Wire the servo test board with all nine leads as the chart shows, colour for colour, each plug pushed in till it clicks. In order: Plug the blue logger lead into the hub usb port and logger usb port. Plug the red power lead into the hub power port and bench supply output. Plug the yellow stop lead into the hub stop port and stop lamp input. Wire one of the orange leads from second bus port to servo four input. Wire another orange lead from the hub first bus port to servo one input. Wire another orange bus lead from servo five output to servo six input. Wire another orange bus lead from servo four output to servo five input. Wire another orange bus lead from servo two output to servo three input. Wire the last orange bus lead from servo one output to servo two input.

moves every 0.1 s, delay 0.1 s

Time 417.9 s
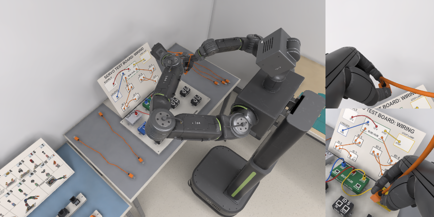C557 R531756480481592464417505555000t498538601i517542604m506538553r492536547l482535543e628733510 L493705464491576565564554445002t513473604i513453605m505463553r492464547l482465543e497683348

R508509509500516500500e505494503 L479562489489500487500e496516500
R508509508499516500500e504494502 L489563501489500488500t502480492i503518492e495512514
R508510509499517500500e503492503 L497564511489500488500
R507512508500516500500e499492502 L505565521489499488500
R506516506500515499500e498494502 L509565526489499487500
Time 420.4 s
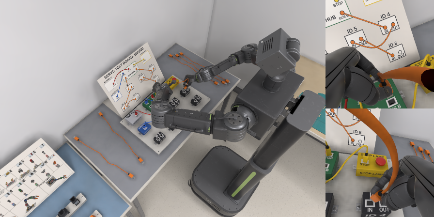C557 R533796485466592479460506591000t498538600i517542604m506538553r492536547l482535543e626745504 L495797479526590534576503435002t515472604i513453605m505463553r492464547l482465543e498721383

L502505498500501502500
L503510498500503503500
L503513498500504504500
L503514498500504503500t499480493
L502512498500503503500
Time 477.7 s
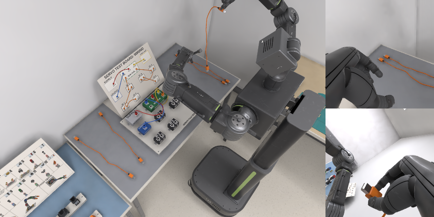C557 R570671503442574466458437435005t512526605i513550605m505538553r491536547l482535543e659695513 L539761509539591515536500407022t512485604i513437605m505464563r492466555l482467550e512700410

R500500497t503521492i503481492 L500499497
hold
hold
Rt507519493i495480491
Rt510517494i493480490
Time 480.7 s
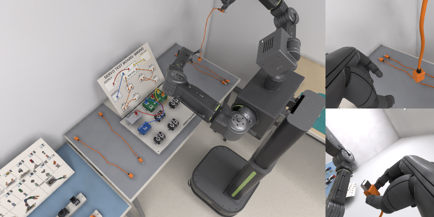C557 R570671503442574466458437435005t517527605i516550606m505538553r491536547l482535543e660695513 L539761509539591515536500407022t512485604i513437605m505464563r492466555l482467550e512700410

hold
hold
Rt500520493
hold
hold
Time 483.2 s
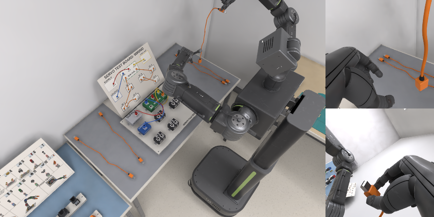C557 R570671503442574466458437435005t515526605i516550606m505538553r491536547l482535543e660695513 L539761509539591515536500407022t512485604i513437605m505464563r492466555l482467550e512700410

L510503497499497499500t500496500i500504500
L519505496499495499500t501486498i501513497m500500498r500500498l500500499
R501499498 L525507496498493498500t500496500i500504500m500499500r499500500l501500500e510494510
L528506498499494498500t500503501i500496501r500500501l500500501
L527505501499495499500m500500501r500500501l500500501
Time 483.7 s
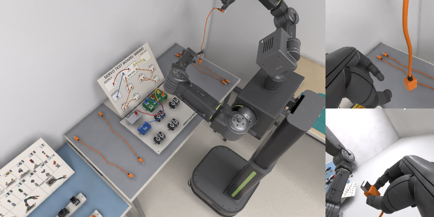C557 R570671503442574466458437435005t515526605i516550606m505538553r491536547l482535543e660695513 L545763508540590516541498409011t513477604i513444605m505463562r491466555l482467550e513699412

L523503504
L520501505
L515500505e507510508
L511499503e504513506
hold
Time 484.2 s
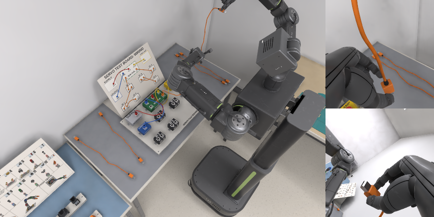C557 R570671503442574466458437435005t515526605i516550606m505538553r491536547l482535543e660695513 L554764511540590517544497410019t512483605i513439606m505463562r492466556l482467550e517699416

L503499499
hold
hold
hold
hold
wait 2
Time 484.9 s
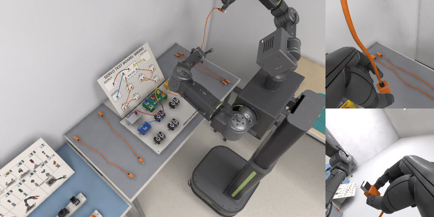C557 R570671503442574466458437435005t515526605i516550606m505538553r491536547l482535543e660695513 L555764511540590517544497410019t512483605i513439606m505463562r492466556l482467550e517701416

hold
hold
Lt500495500i499504500
Lt500493500i499506500
Lt500493500i500506500
Rt503521492 Lt500494500i501507500
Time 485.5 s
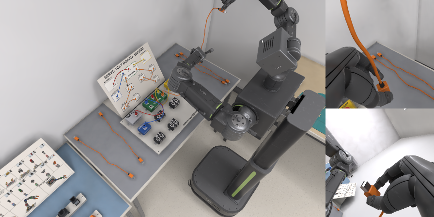C557 R570671503442574466458437435005t515526605i516550606m505538553r491536547l482535543e660695513 L555764511540590517544497410012t513478605i512443606m506464562r492466556l482467550e517701416

Lt500495500i501507500
Lt500495500i501507500
Lt500495500i501507500
Lt500497499i500504499
Lt501490497i501510496m500500499r500500499l500500499
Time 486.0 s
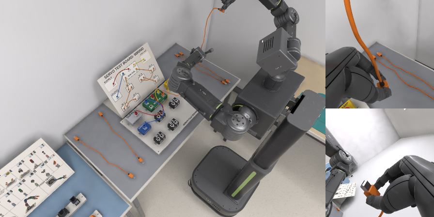C557 R570671503442574466458437435005t516526605i516550606m505538553r491536547l482535543e660695513 L555764511540590517544497410003t512473605i513450607m505464562r492466556l482467550e517701416

Lt502483493i503517492m500500497r500500497l501500498
Lt503479491i504519491
Lt502480492m500500497l501500498
Lt502480492i504519492m500500497r500500498l501500498
Lr500500498
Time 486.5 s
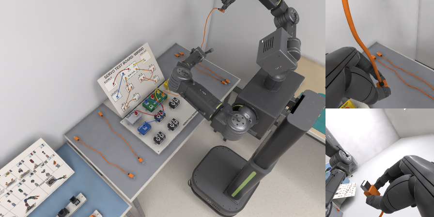C557 R570671503442574466458437435005t516526605i516550606m505538553r491536547l482535543e660695513 L555764511540590517544497410001t513471604i513451605m506463559r492466553l483467548e517701416

Lm500500497r500500498l500500498
hold
Li504520491m500500497r500500498l500500498
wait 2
R501505497501501499500t501520492 L496493496501500501500m500499498r500499498l500499499
R502513496502501498500 L491486492502499502500
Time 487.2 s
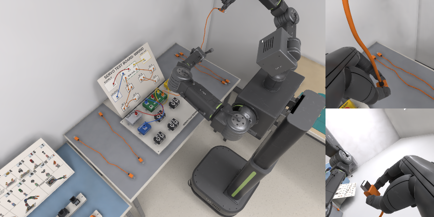C557 R570671503442574466458437435005t516527605i516550606m505538553r491536547l482535543e660695513 L555764511540590517544497410001t512471604i513451605m506463554r492467549l482467545e517701416

R504526494505501497500 L483474485504498503500
R506537492507502496500 L476464479506497504500
R507545490508502495500 L469455475508496506500e477474468
R508550490509502494500e523509492 L466450472509496507500e477471463
R509553490510502493500 L464448471509496507500e479470460
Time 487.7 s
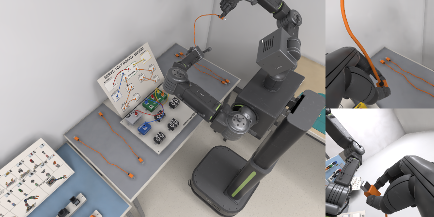C557 R572682502444578472454443432005t516527605i516550606m505538553r491536547l482535543e665698511 L547754506535591523547505412002t512471604i513451605m506462553r492466548l482466544e511695409

R509553490510502493500 L464447471509496507500e481471458
R506553489510503493500 L464447471509496507500
R502551487510503493500 L464447471509496508500
R493546482510503493500 L466446472510495508500
R483542477510502493500 L470444474511495509500e492479460
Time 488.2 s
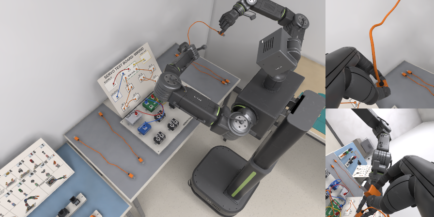C557 R574704499451586485447457427005t516527605i516550606m505538553r491536547l482535543e674701508 L532733496524590537550521416002t512471604i513451605m506462553r492466548l482466544e503684392

R474537473510502494500 L476440478513494510500e496479465
R469535470510502494500 L482438481514493511500e499480470
R467533469510503494500 L486435483515492512500e501482474
R466533468510503494500 L489434484516492513500e502484477
R465533468510503494500 L490433484517492513500e503484479
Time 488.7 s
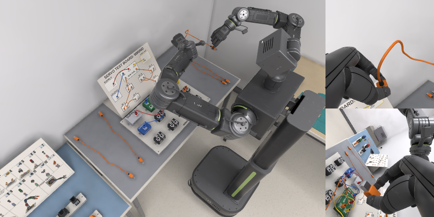C557 R565721489459591499441472424005t516527605i516550606m505538553r491536547l482535543e667702511 L522709488508584554553542426002t512471604i513451605m506462553r492466548l482466544e501676377

R465533468510502494500 L491434484517492514500e503485482
R465532467510502494500 L490434484517492514500e504486484
R465532468510503494500 L490435485517492513500e505487486
R466532469509503495500 L490436486517492513500e505488487
R468530471509503495500 L491441487516493512500e505489490
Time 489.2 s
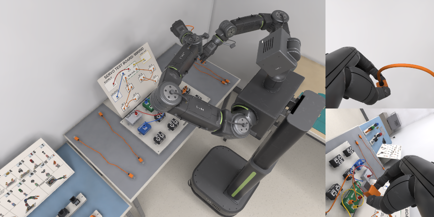C557 R551735478468594512437489424005t516527604i516550606m505538553r491536547l482535543e648701516 L517682483486568572550567445002t512471604i513451605m506462553r492466548l482466544e502669370

R474524476507502496500 L494451489513494510500
R481517482506502497500 L496464491509496507500
R489509489 L498478494506497504500
R495504494
hold
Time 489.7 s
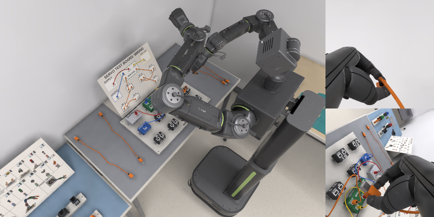C557 R541744469474594522434500425005t515527604i516550606m505538553r491536547l482535543e630700515 L513663479473553580544581461002t512471604i513451605m506462553r492466548l482466544e504666366

hold
hold
Lt504480493r500499499l500499499
hold
hold
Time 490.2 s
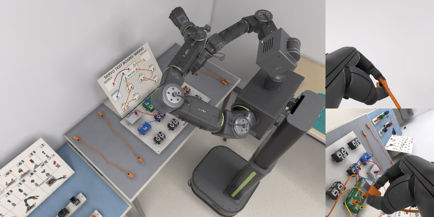C557 R540745469474594523434500425005t515527604i516550606m505538553r491536547l482535543e629700515 L513662479472552581544582463002t512471604i513451605m506462553r492465548l482466544e504666366

R501500500 L501500499
hold
hold
hold
R501499499 L501499499
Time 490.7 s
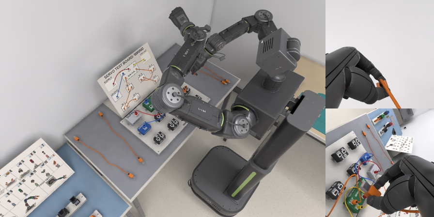C557 R540745469474594523434500425005t515527604i516550606m505538553r491536547l482535543e629700515 L513663479472552581544582463002t512471605i513452605m506462553r492465547l482465543e504666366

Rt503519493
Rt501509498i500490497
Rt499500500i500501500
Rt500499500
Rt500499500i500501500 Lt505479492i504519492r499499500
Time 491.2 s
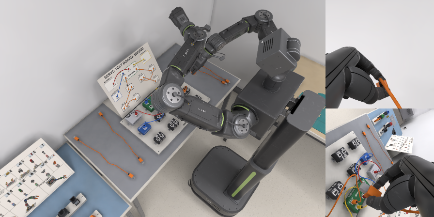C557 R541745469474594523434500425007t515525605i516552607m505538553r491536547l482535543e630700515 L513662479472552581544582463002t512471605i513452605m506462553r492465547l482465543e504666366

Rt500498500i500501500
Rt500497500i500503500
Rt499492499i499509499m500499504r500498502l500500502
Rt499491500i498510499m500500505r500498505l500499503
Rt499494500m500500505r500498505 Lt502480492
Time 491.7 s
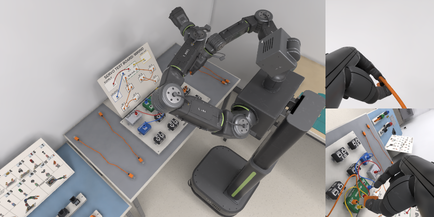C557 R541745469474594523434500425015t514519605i515558606m505537555r492534548l482535544e630700515 L513662479472552581544582463002t514471605i513452605m506462553r491464547l482465543e504666366

Rt499498500i498503500m500500505r500500503l501498504
Rm500499504r500500502
Rt499500500i499500500r500500502l500500502
Rm500500502l500500502
R501499500r500500502
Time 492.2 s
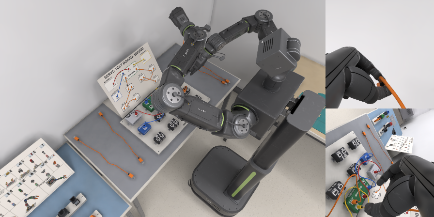C557 R541745469474594523434500425022t513516605i513563606m505536561r492533554l482533549e629700515 L513662479472552581544582463002t514471605i513451605m506462553r491464547l482465543e504666366

R503496502499502500500
R506491505497505499500
R509487510493509499500
R511484515490514498500
R508486518488517498500 Lt501480492
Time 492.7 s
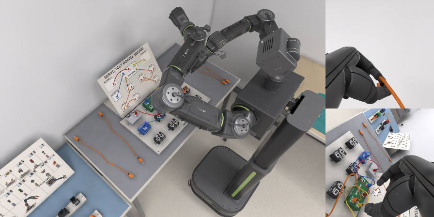C557 R542742471476595520429497429022t513515605i513563606m505537562r492533555l482533550e632699516 L513662479472552581544582463002t514471605i513451605m506462553r491464547l482465543e504666366

R503490519487519497500
R498496519487520497500e509498500
R494499518487520497500e504501500
R493501517487521497500e503500500
R492502516487520497500
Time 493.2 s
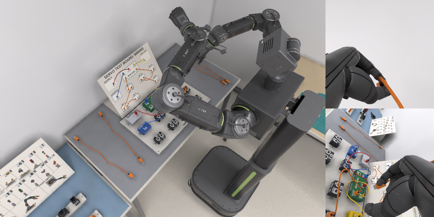C557 R543739479484598507413489452022t513515605i513563606m505537562r492533555l482533550e638699516 L513662480472552581544582462002t513471605i513451606m506462553r491464547l482465543e504666366

R492502517487521497500
R493503517487520497500
R493503517487521498500
R493503517487521498500
R492502517487521498500
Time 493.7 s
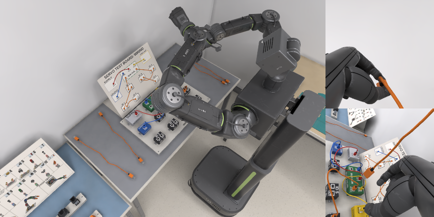C557 R540741486488599493403487481022t513515605i513563606m505537562r492533555l482533550e639700516 L513662480472552581544582462002t513471605i513451606m506462553r491464547l482465543e504666366

R493502517486520497500
R493503516486520497500
R493504514487520497500
R492506508487521498500
R492508503487521498500
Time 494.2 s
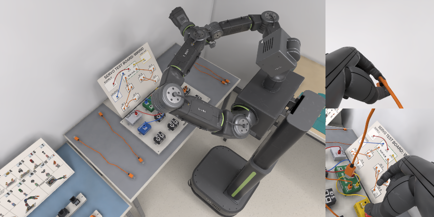C557 R537742492488596477401490512022t513515605i513563606m505537562r492533555l482533550e639702516 L513662480472552581544582462002t513471605i513451606m506462553r491464547l482465543e504666366

R493510497487520498500
R493511493488519497500e492501500
R494510492490517498500
R495508493492513498500
R497505495495508499500
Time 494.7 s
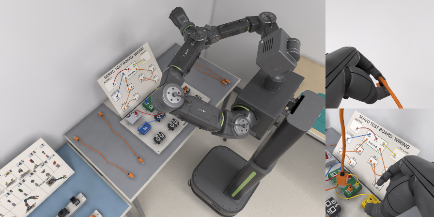C557 R533746491483592465408498539022t513516605i513563606m505537562r492533555l482533550e636703516 L513662480472552581544582462002t513471605i513451606m506462553r491464547l482465543e504666366

R499502497497504500500
R501500499499502500500
hold
R501499499
hold
